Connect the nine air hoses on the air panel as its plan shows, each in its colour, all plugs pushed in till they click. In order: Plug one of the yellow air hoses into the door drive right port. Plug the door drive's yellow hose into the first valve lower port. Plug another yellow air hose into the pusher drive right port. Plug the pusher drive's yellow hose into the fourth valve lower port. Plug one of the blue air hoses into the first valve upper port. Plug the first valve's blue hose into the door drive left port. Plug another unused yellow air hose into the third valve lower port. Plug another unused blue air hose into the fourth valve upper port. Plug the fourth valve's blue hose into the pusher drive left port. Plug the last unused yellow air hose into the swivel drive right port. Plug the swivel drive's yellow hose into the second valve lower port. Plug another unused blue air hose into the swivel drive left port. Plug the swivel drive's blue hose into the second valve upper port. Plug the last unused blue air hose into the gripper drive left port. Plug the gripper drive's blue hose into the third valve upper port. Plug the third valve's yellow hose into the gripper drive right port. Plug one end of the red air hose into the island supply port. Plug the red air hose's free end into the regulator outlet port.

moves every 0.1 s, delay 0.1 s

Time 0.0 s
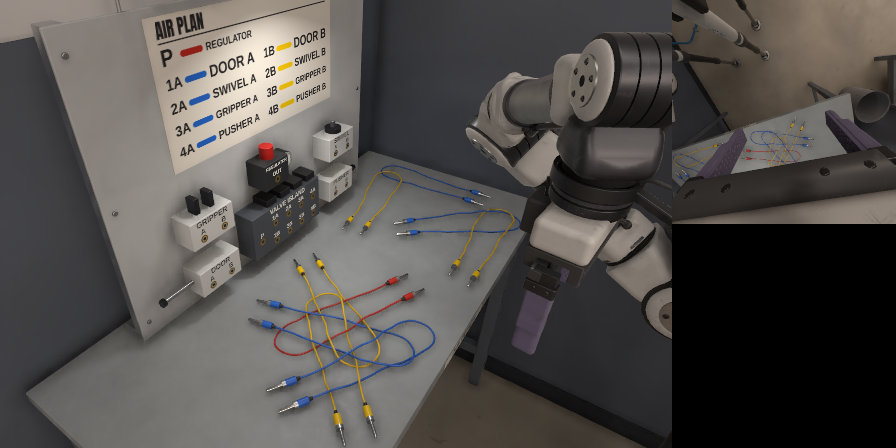C535 R552588330500600500435500424110e561572410

hold
R500497500
R500491500e500491500
R500482500e500482500
R500475500e500476500
R500473500e501475499
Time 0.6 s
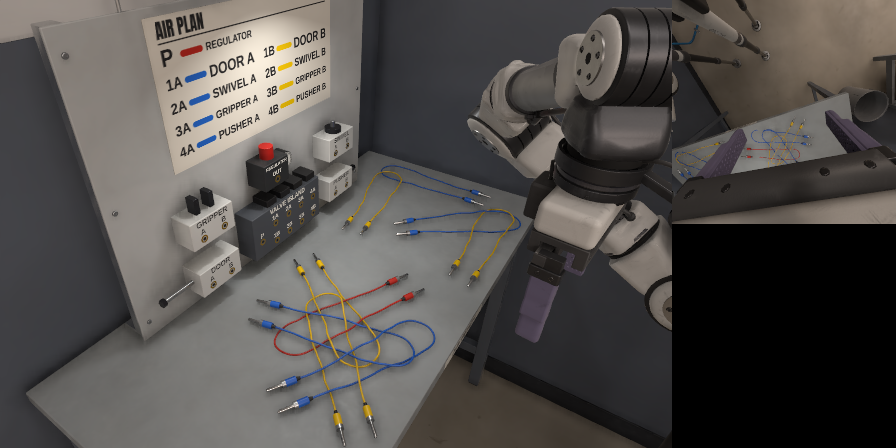C535 R552579330500600500435500424110e561566409

R500475500e501476499
R500478500e500478500
R500483500e499481501
R500491500e499487502
hold
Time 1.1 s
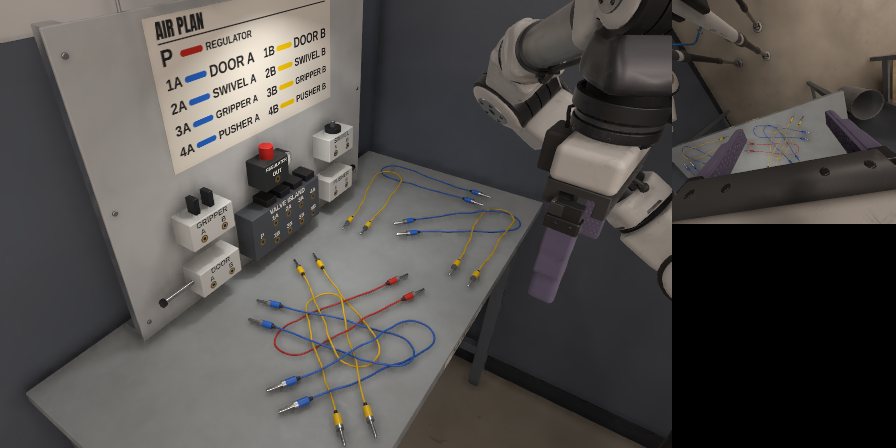C535 R552571330500600500435500424110e561556410

hold
hold
hold
hold
B503496502
B509489506
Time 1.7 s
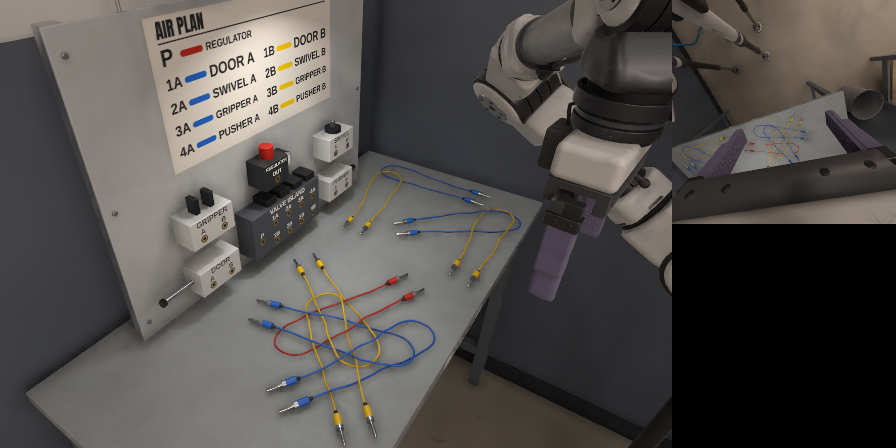C535 R552571330500600500435500424110e561556410

B516480511
B522472515
B527466518
B530463520
B530463521
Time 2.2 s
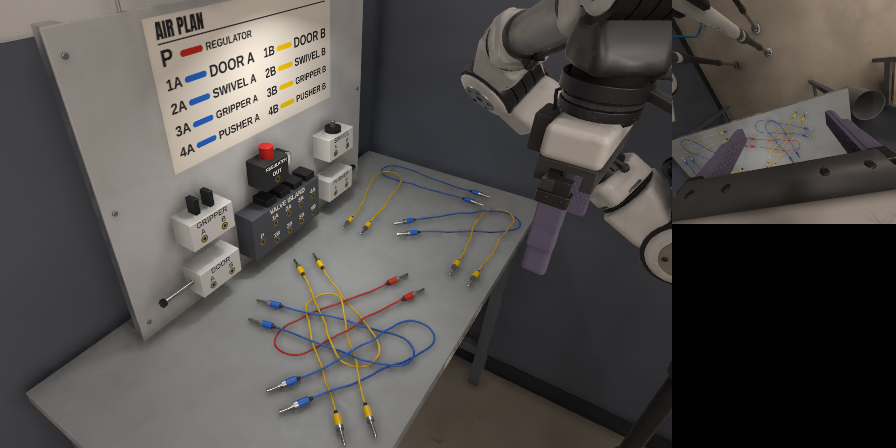C535 R553571342500600500439500421110e557556422

B528466519
B524471516
B518478512
B511486508
hold
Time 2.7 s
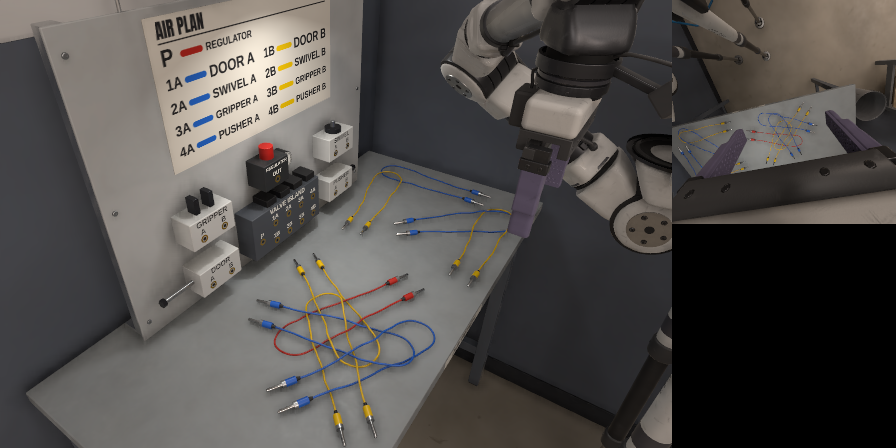C535 R553571354500600500443500418110e553556434

hold
hold
hold
hold
hold
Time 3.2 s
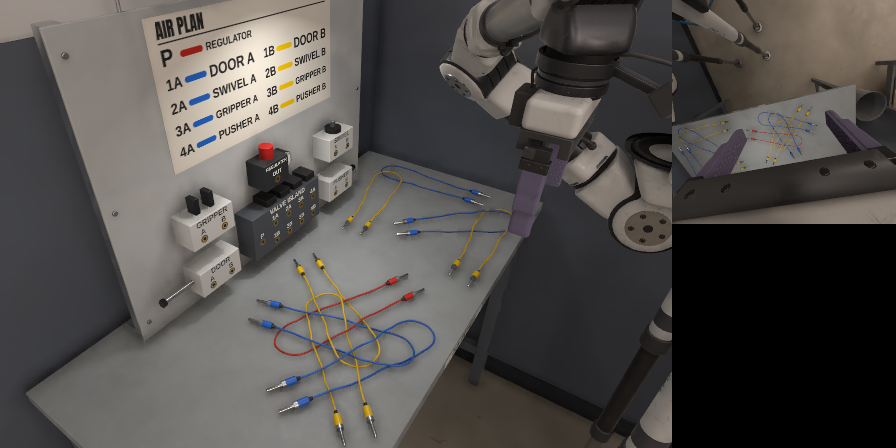C535 R553571354500600500443500418110e553556434

hold
R498502503500503499460
R496506507499507499460
R493511512498514498460
R490515516497520497500
R486519521496526497500
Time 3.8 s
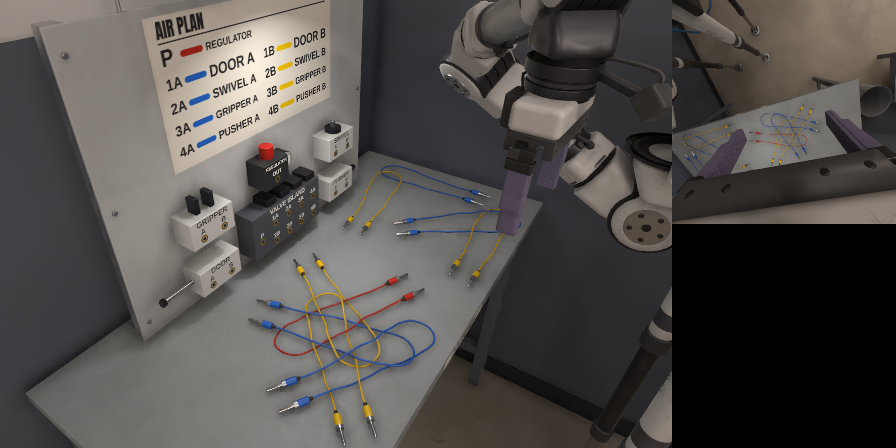C535 R551574357502600498432500426102e555558440

R483523525496530497460
R482524527495532497460
R482524527494532497460
R482524527494532498460
R481524526494532499460
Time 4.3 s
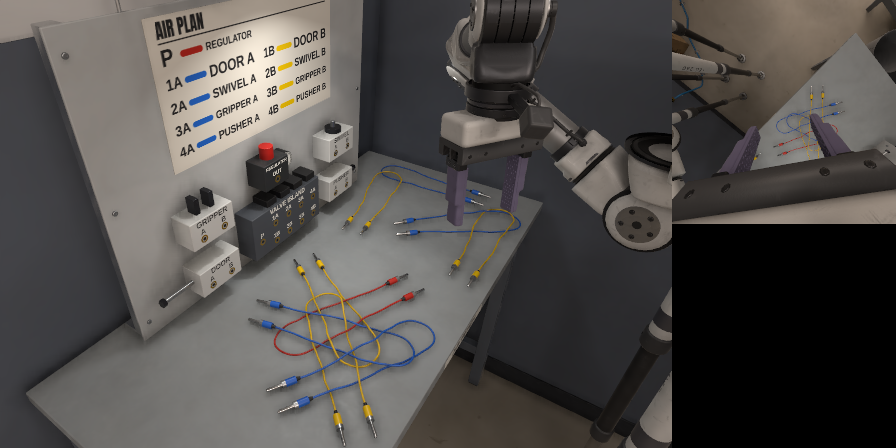C535 R541587371503599486403500478059e564565460

R481524526494532500465
R480524527494532500500
R480524527494532501500
R480524527494532502500
R480524527495532503500
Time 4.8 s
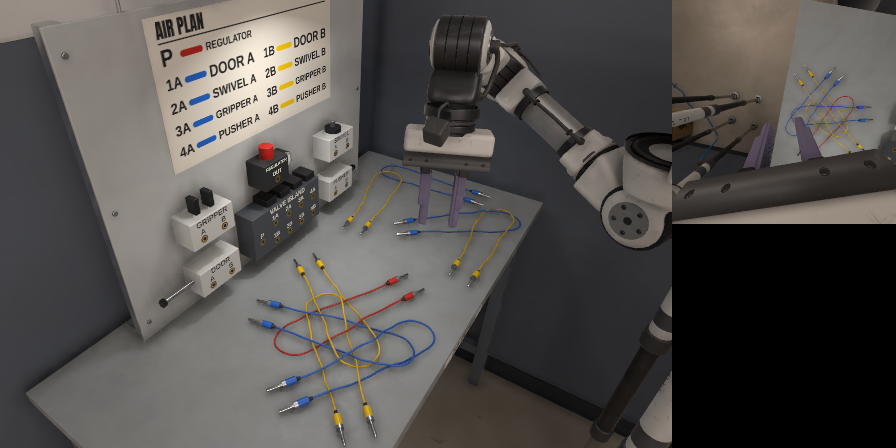C535 R532599384493597477404500529026e578571475

R479524528495532503500
R479523528495532504500
R479524529496532504500
R479524529496532505500
R479524530497532505500
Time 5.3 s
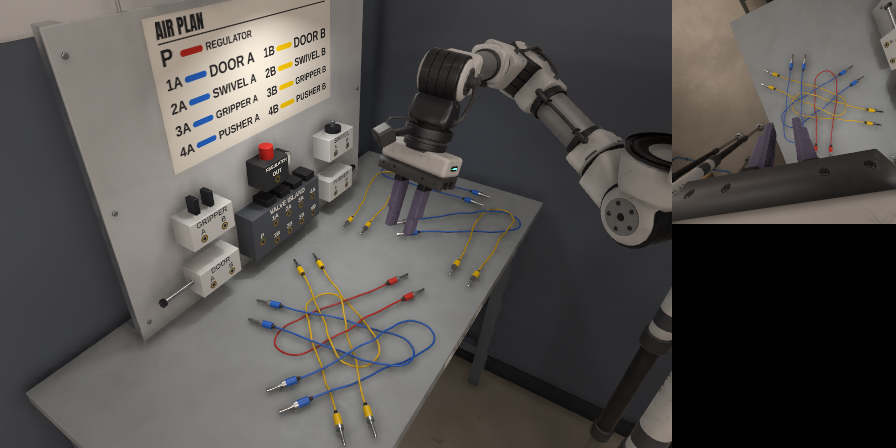C535 R520611398474594478436500577024e592573483

R479523531497532506500e517499505
R479523531498532506500e507510506
R480524531499533506500e502511505
R480524531499533506500
R480523532500532507500
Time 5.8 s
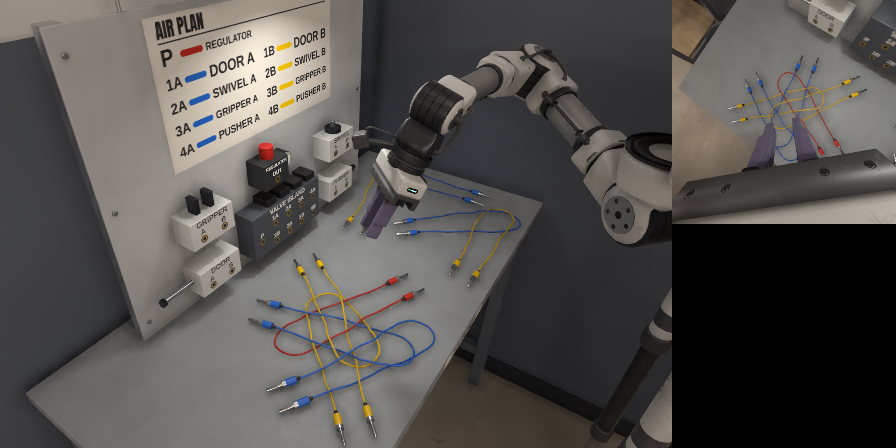C535 R510624414456590495489500599024e596575485

R481523532501532507500e492497496
R481524532502533506500e482512498
R481524533502533506500e478516497
R482524533503532505500e476512494
R483523533504532505500
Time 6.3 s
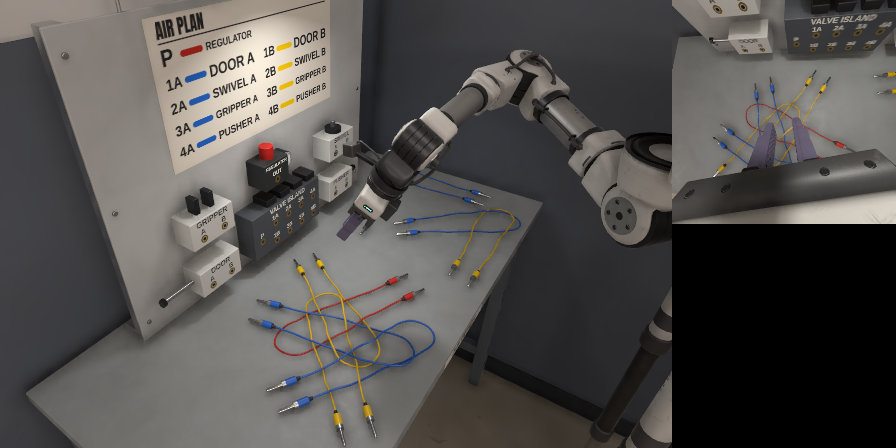C535 R500636431452584524545500589024e589579483

R484523532505533505500
R485523531505532504500
R487521528505529503500
R489518523504524502500
R492513516503517502500e482506490
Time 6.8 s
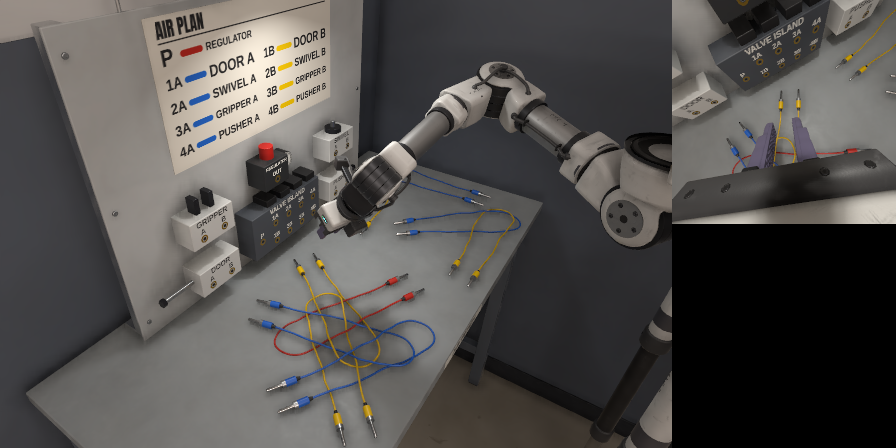C535 R491648448469578554587500550024e575584477

R496508510502511501500e488498491
R498503504
hold
R500500500500500500500
hold
R500501500
R498507501
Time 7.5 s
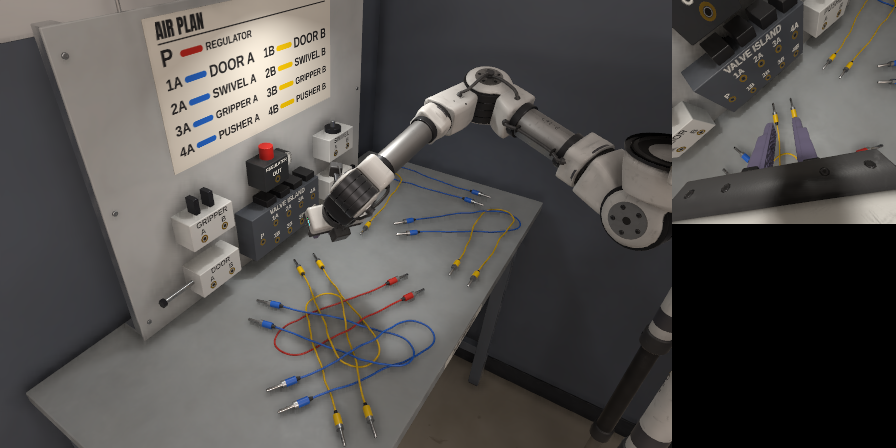C535 R490651451474577559591500541024e572584475

R494515502
R489527505500499500500
R485537507500498500500
R483543508
R483542507500498500500
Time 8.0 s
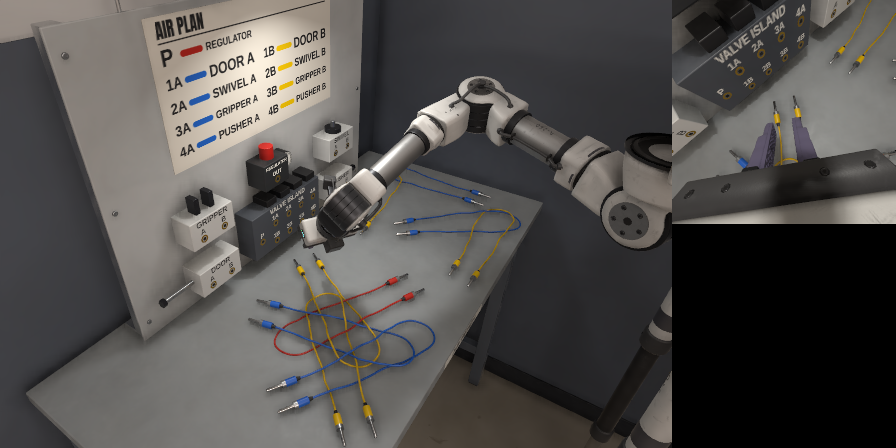C535 R484665454473577558591500542024e567592474

R487532506
R492521504
R496510502
hold
hold
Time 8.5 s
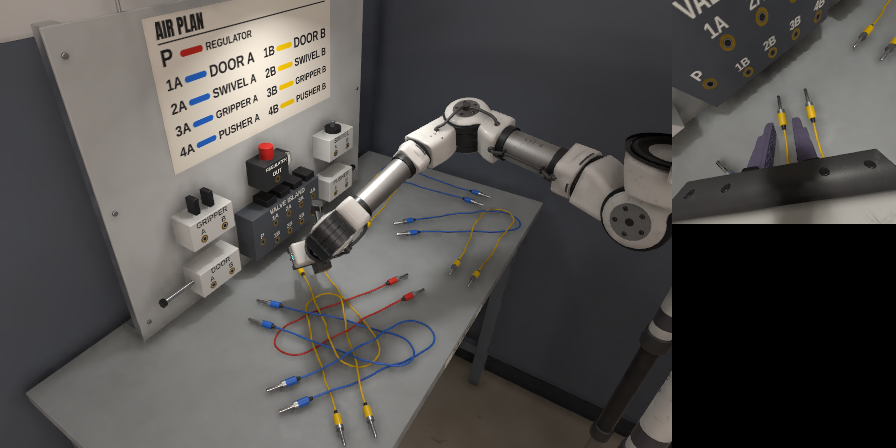C535 R480675456472577558590500543024e565599473

hold
R497505503500500500497
R495512506
R493519510
R492521512
R493518510
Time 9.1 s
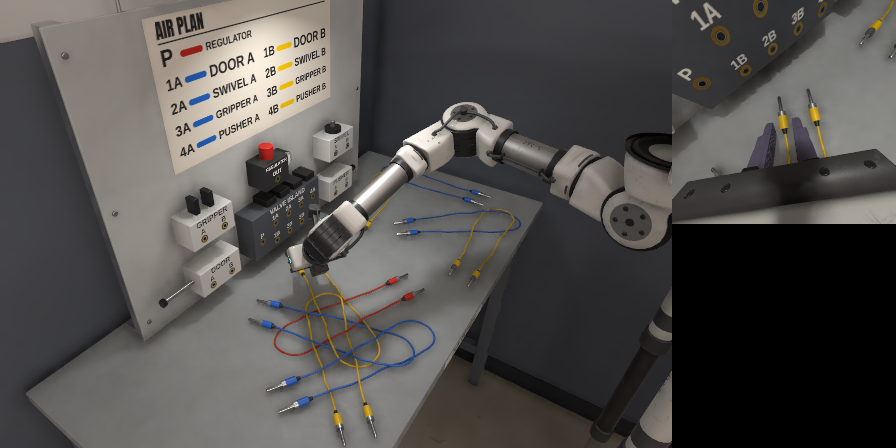C535 R478681459472577558590500543021e564603472

R496512506
R498505503
hold
hold
R500500500500500500479
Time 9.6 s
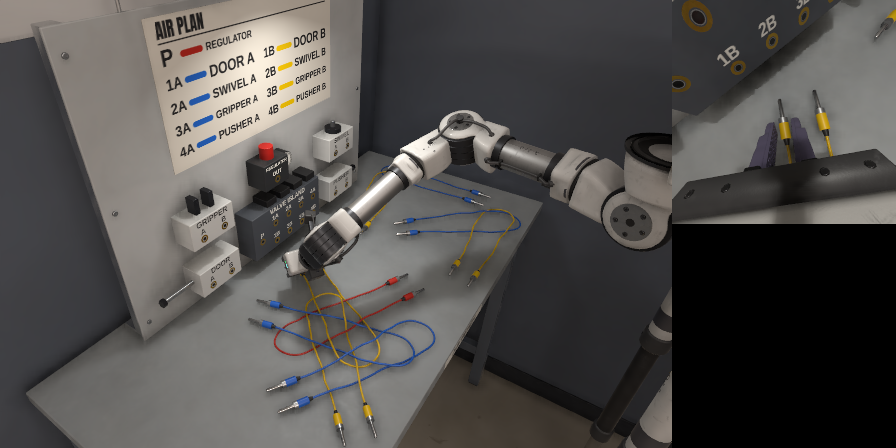C535 R476685461472577558590500544021e563605472

hold
hold
hold
hold
hold
hold
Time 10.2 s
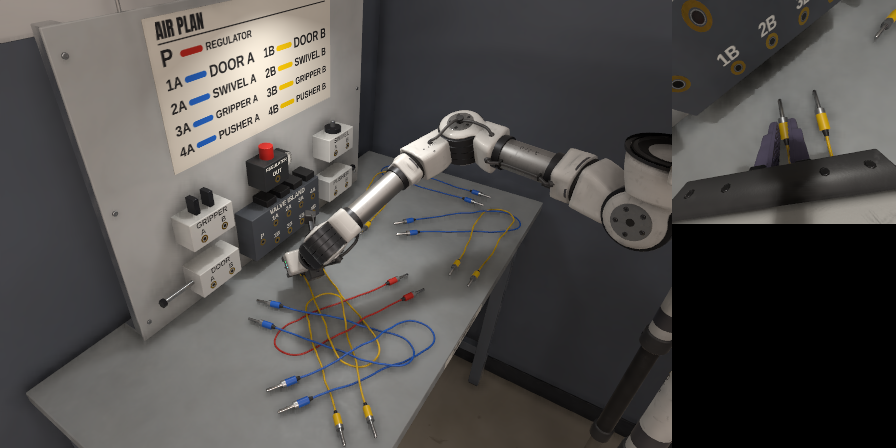C535 R476685461472577558590500544013e563605472

hold
hold
hold
hold
R500495500
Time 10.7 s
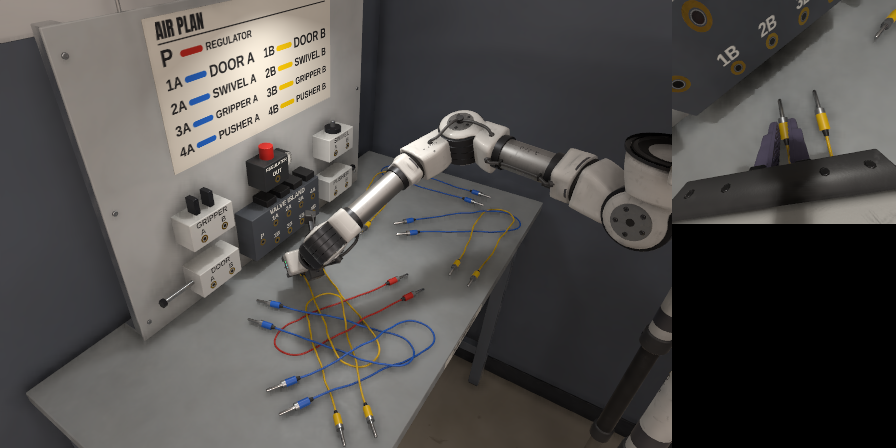C535 R476685461472577558590500543013e563605472

R499489499500499500500
R497479496500495500500
R494473490500491500500
R488473481500488500500
R482478472500485500500e495483494
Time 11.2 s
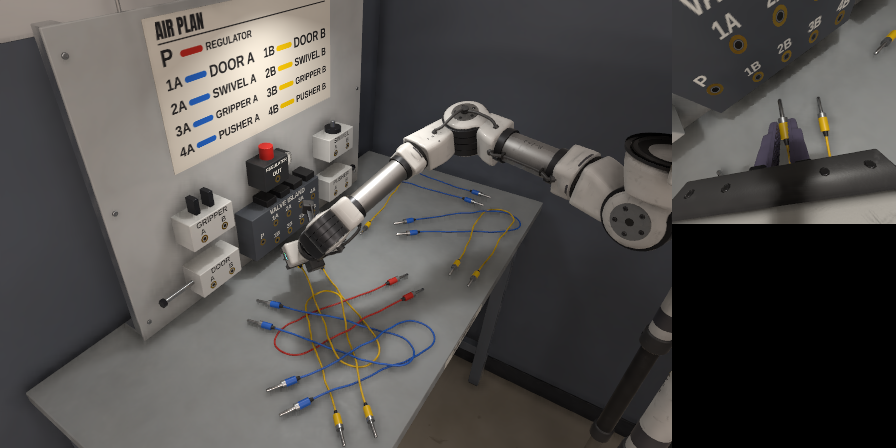C535 R474675457466577555585500553013e565599473

R477485464500483500500
R475489460500482501500
R475492460500482501500
R475492462500483501500
R475495470500486501500
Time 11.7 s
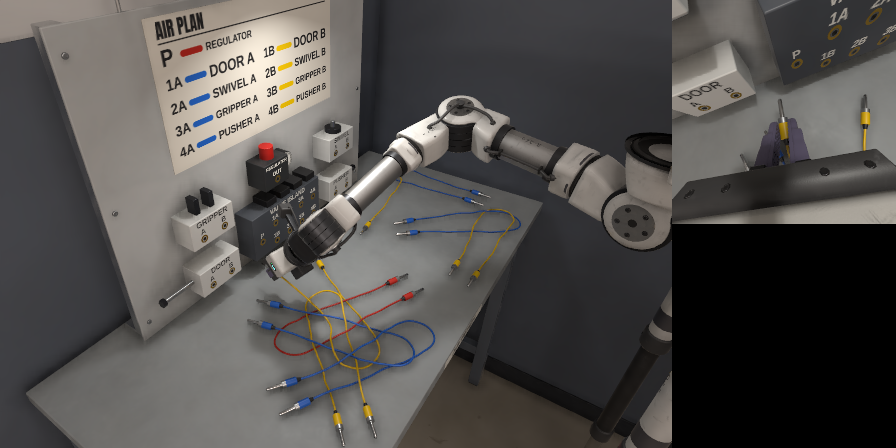C535 R461669437451576542565500576013e558596466

R477499480500489500500
R482502492500493500500
R488503499
R495503502
R498501502
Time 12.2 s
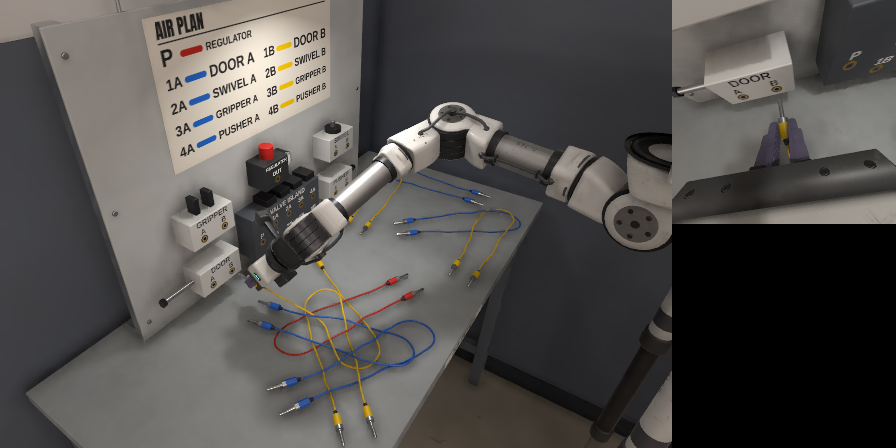C535 R453669433446576536556500583013e555598463

hold
hold
hold
R496500503
R491499505501500501500
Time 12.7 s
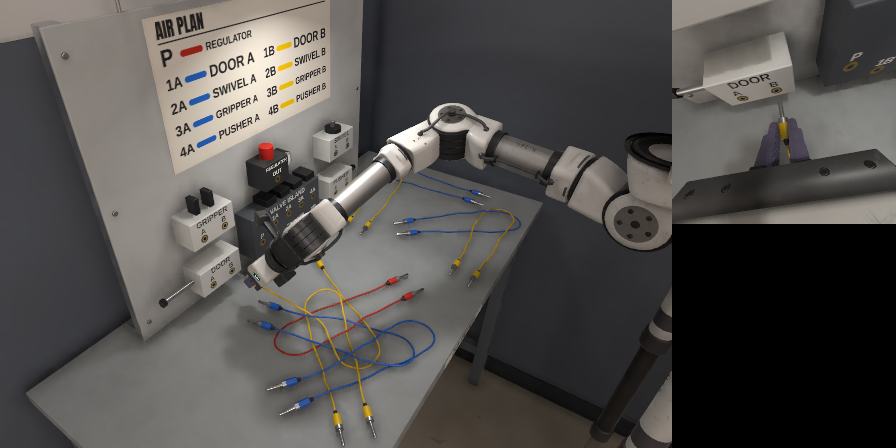C535 R452669434446576537556500583013e555598463

R489499506
R490500506
R489500508
R488500509
R488500509
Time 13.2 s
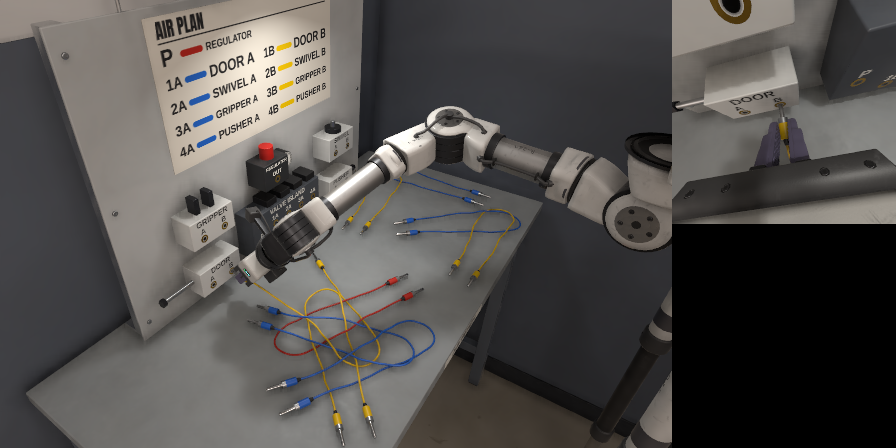C535 R447669437446576537556500583013e553599461

R487500510
R488500509
R488501509
R491501507
hold
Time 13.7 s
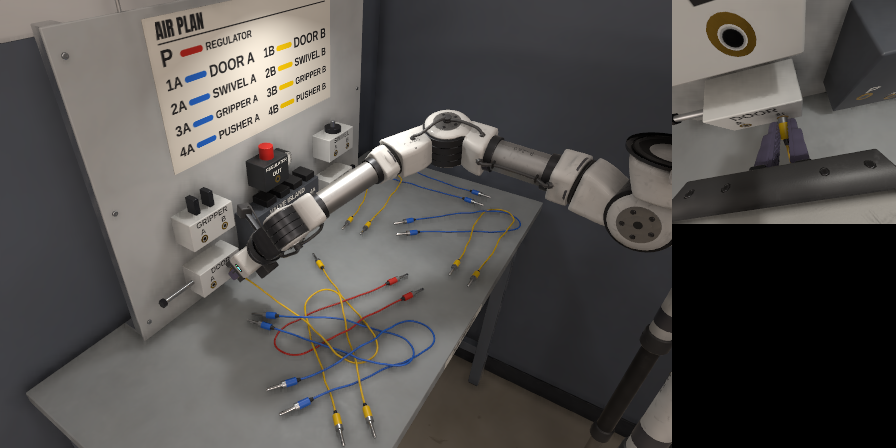C535 R444669439446576537556499583013e552600460

hold
hold
hold
R498501503500500501500
R500500501500500500500
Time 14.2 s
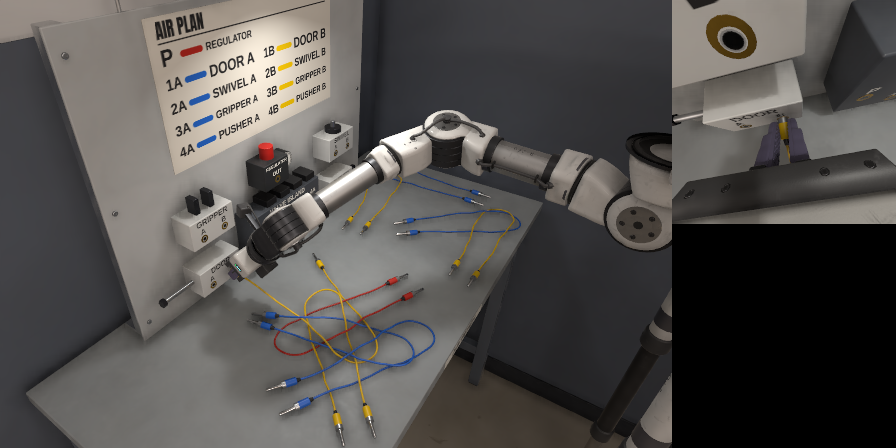C535 R444669439446576536556500583013e552600460

R501500500
hold
hold
hold
hold
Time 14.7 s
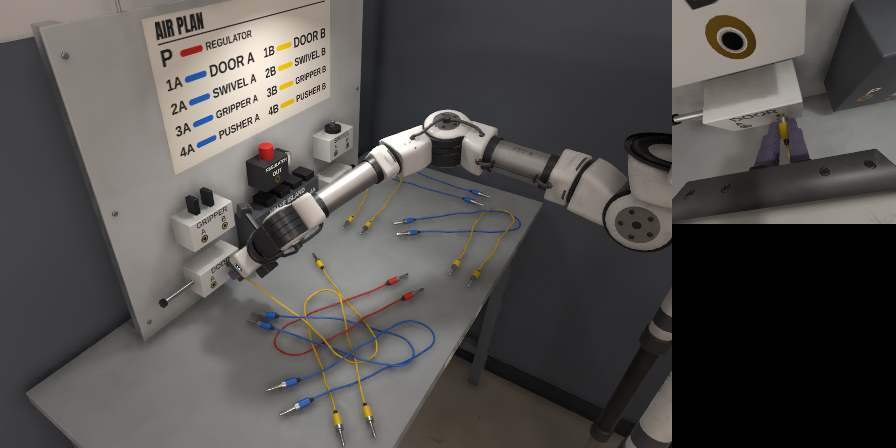C535 R444669439446576536556500583013e552600460

hold
hold
hold
hold
hold
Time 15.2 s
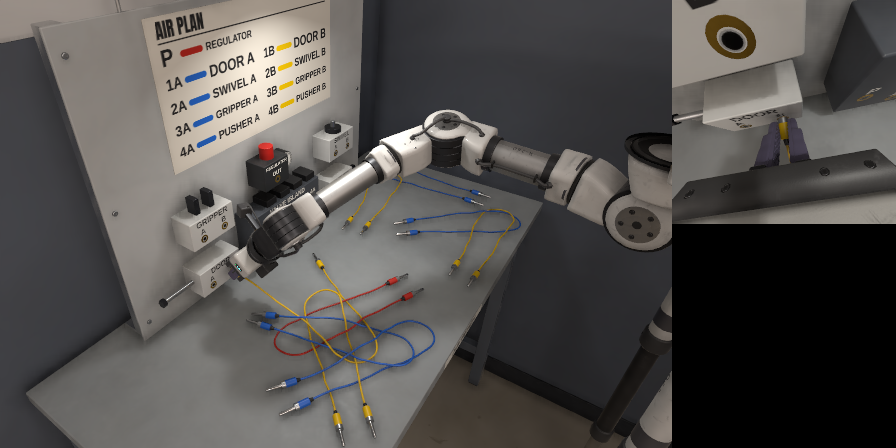C535 R444669439446576536556500583013e552600460

hold
hold
hold
hold
hold
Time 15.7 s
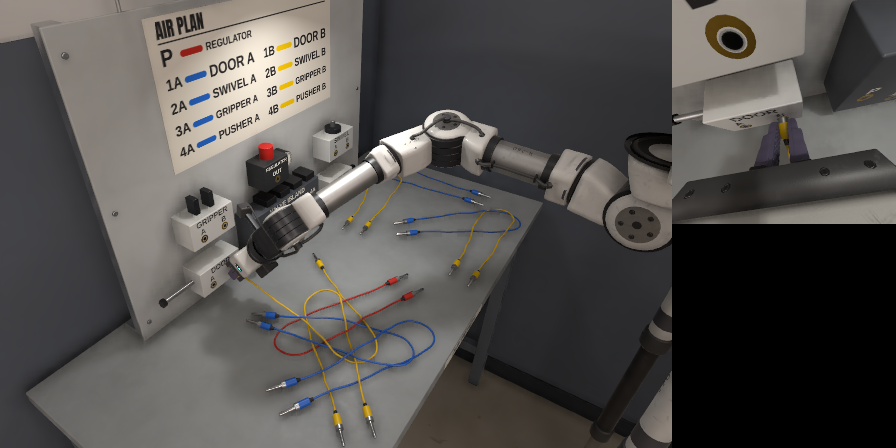C535 R444669439446576536556500583013e552600460

hold
hold
hold
hold
hold
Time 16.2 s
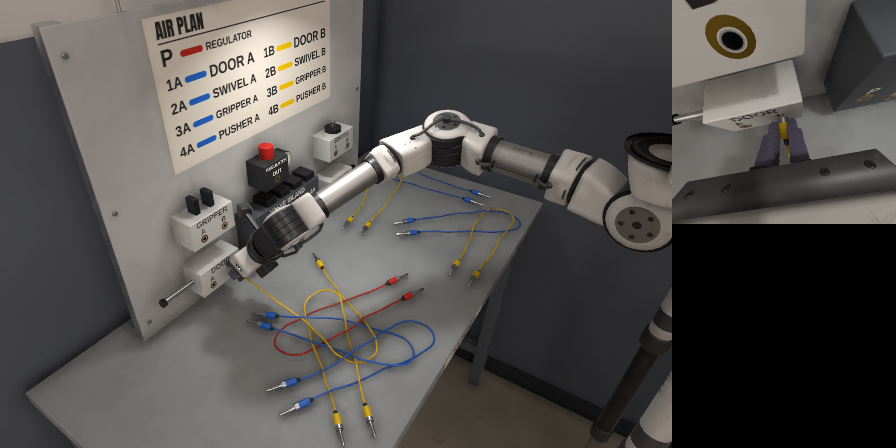C535 R444669439446576536556500583013e552600460

hold
hold
hold
hold
hold
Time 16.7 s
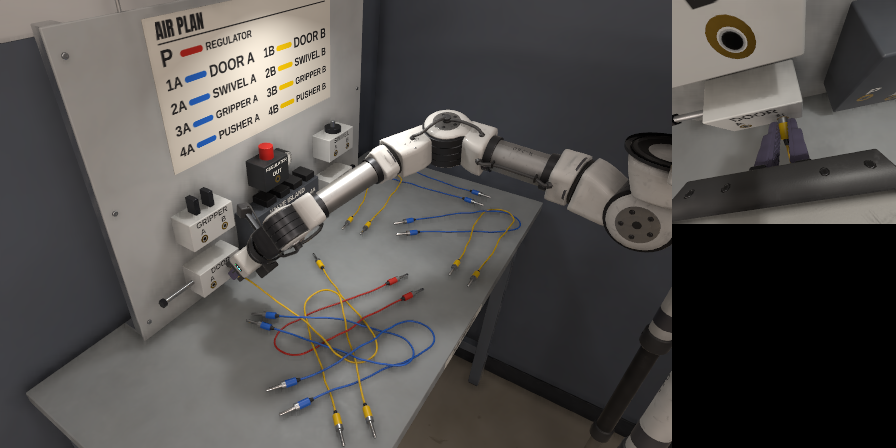C535 R444669439446576536556500583013e552600460

hold
hold
hold
hold
hold
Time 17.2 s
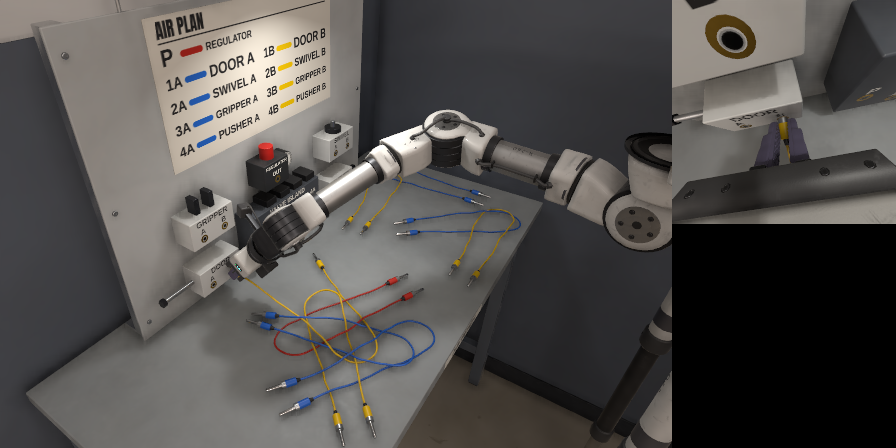C535 R444669439446576536556500583013e552600460

hold
R501500500500500500515
R501500500500500500509
hold
hold
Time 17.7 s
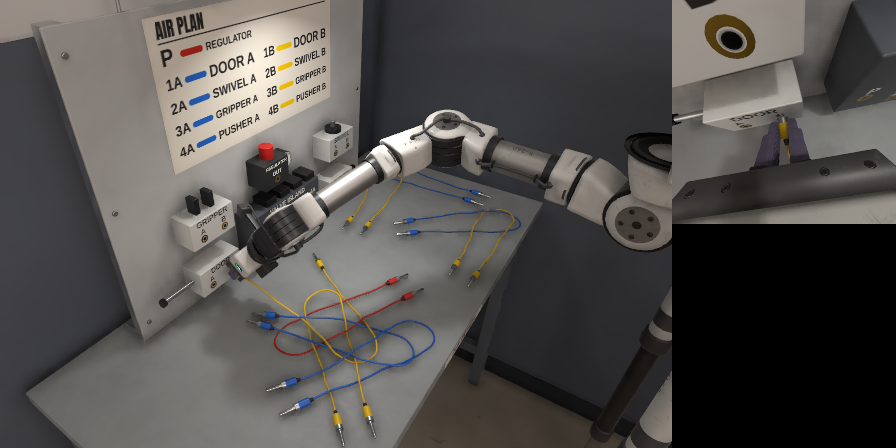C535 R444669439446576536555500583020e552600460

hold
R500500500
R501499499e498496498
R503495498
R508489498500501500500
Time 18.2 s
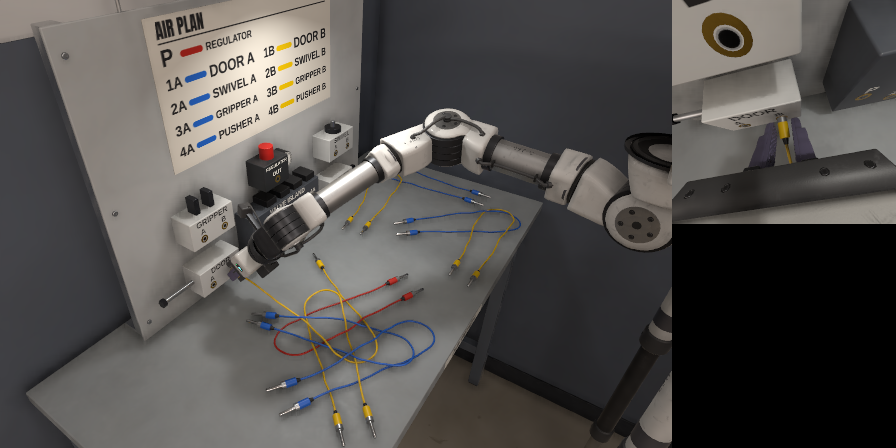C535 R445668438446576536556500583022e552598460

R518484501500504500500
R528482506500507500503
R538486515499511500500
R545493523499515500500
R549502527500517499500
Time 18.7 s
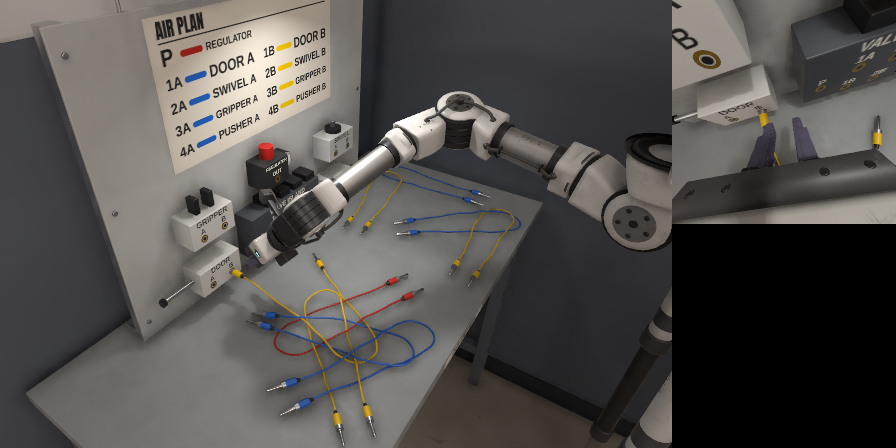C535 R460661444452576543567501574025e560592468

R548509527500517499500
R547517527500517499500e519499516
R546522526500517499500
R543525523500516499500
R537524520500515499500
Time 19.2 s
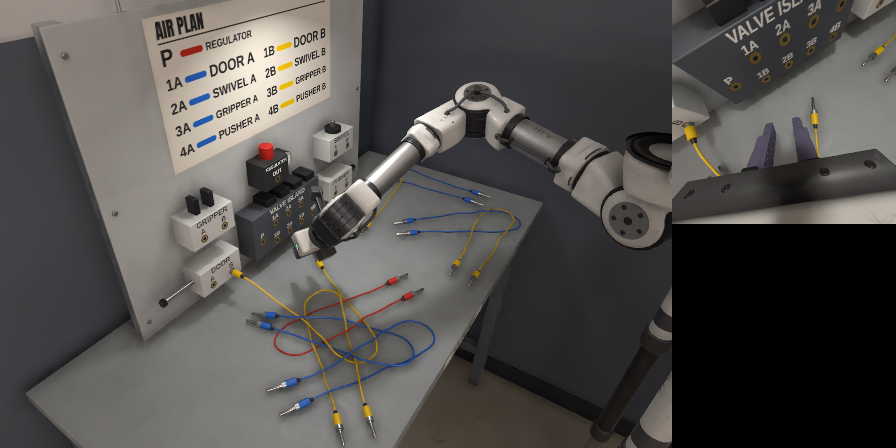C535 R484670457467577555586500551025e570592477

R526518515500511500500
R516512509500507500500
R507506504
hold
hold
